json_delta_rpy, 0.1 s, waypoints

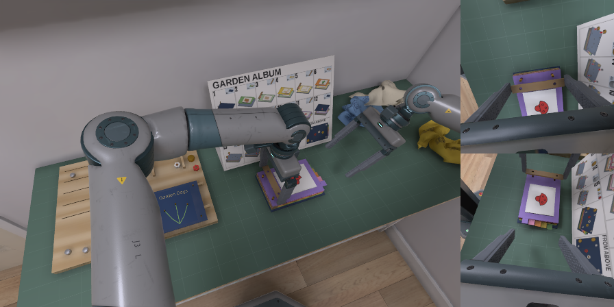R 518 -328 884, 0 57 -82, 100 0 0, 104. L 518 -97 867, 0 0 -100, 100 0 0, 124. Base. Camera 223 143 1522, 54 -19 -82, -32 -95 1

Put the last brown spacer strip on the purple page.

{"right": {"position": {"x": 0.0, "y": -0.4, "z": 0.4}, "rotation": {"roll": -0.3, "pitch": -0.3, "yaw": 0.1}}, "left": {"position": {"x": -0.3, "y": 13.7, "z": -4.0}, "rotation": {"roll": 0.0, "pitch": -0.1, "yaw": 0.4}, "grip": 0.89}, "base": {"forward": 0.1, "left": 0.4, "turn_left": 0.0}}
